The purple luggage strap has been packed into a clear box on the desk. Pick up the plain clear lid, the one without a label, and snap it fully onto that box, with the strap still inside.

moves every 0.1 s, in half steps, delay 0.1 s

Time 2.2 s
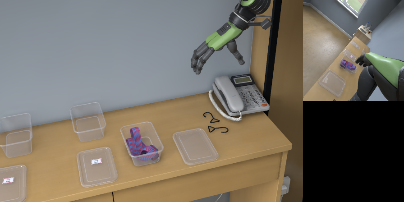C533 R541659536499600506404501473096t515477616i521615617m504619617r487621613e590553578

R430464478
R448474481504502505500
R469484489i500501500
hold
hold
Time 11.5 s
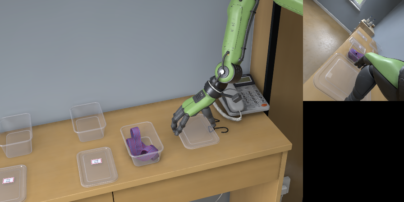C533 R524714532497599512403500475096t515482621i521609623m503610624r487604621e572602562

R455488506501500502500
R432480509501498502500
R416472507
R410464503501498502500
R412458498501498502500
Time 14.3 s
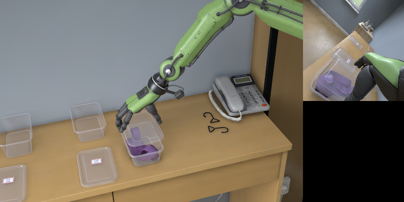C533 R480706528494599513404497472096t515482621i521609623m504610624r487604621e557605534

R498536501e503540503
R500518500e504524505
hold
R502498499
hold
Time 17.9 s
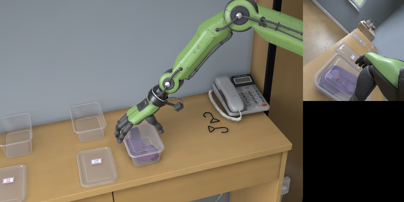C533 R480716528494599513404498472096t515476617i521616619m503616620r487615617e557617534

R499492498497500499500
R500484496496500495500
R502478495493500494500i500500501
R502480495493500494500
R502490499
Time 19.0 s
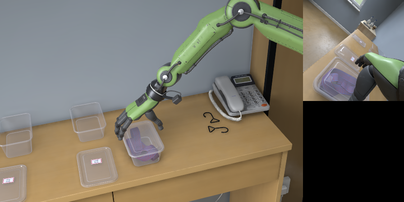C533 R480712527498600508404501472096t515480619i521613621m504613622r487614618e558615535

Rt500510503i500496501m500497501r500496501
Rt500503501i500496500m500495500r500496500
Ri500498500
Rm500497500
Rt500502500
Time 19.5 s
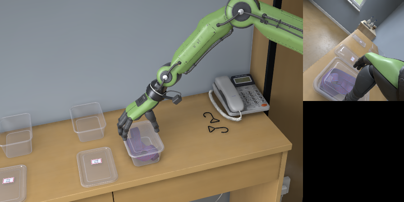C533 R480712527498600508404501472093t515492624i521599625m504600625r487601621e558615535

R499502498t500503500
R499506498
R499510498503500501500t500501500
R500512500
R502512499503500501500
R502514499
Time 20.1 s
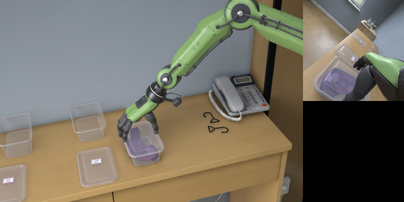C533 R480714527498600510404500472090t515494624i521599625m504600625r487600621e557616534

R502520499502500499500
R503524501504500498500
R504526500
R505526502t501503501
Ri501502500m500502501
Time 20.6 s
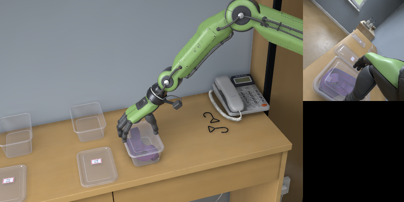C533 R480714527495599512404499472091t514492623i521598625m504598624r487600621e556617533

Rt502505502m500503502
Ri501503500m500504502
R508528503t502506502
R508532503m500505501
R510536502t502507501e499514503
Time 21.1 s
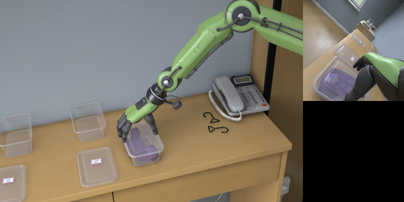C533 R479714527495599512404499472091t515492624i521599626m504597625r487600621e556617533

Ri500501499m500506501
R508534503t502508501m500507501
Rt502509502
R510534502t502510502i500499500m500508501
Rt502511502m500509501
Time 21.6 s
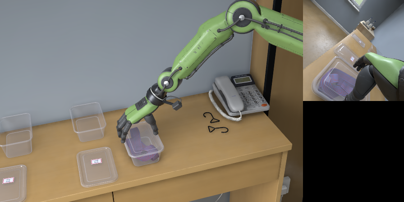C533 R479714527495599512404498472093t515490623i521600625m504596625r487600621e556618532

R510528502t502510503i500501501m500512501r500502500
R510512502495500493500m500513501
R508496503492500492500m500514501
R504486505492500492500m500511500
R505472502492498497500t501505501m500499499
R506454499493496499500t499511501i499492502m500492500
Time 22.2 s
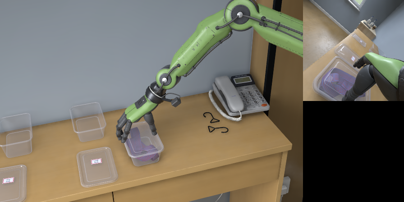C533 R480714527499600508404501472092t516499626i521602625m504610626r487602621e558616535

R506442499490494498500t500521501i499486503m500489501
R506428499488492497500t499490498i500501500m500495500
R508420499486490497500i500507498
R508430499488492497500
R506452499492494497500
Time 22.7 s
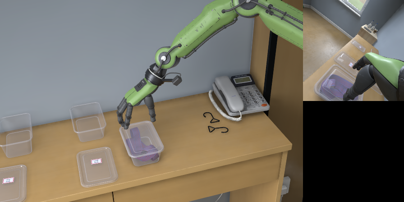C533 R481697526500600498406500466084t515500626i521598627m504601626r487602621e564609541

R504478498
hold
hold
hold
hold
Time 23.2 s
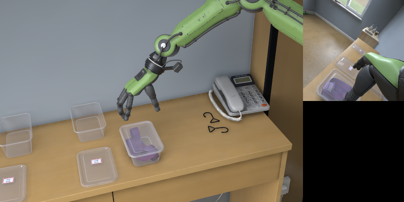C533 R482691526502600495407500463092t515493624i521598626m504601626r487602621e566607543

hold
hold
R500500500
hold
hold
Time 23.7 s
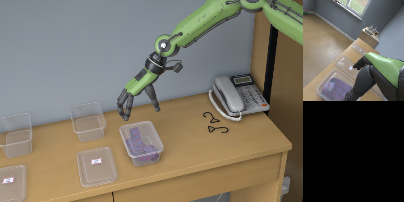C533 R482691526502600495407500464092t515493624i521598626m504601626r487602621e566607543

done
